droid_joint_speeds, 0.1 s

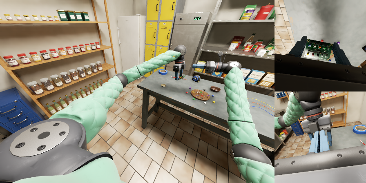R joints 58 3 -22 72 97 -79 126, 936 111 1059, -9 99 -13, 100 9 2, 3. L joints 73 34 -55 83 -102 102 126, 918 193 949, 5 -20 -98, 99 -13 8, 69. Torso joints 548. Camera 136 55 1322, 64 48 -60, 60 -80 -1

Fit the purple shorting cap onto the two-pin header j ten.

[-0.19, -0.05, 0.10, 0.06, 0.10, 0.07, -0.13, 1.00, -0.02, -0.11, 0.10, 0.10, 0.10, -0.02, 0.69, 0.46, 0.000]
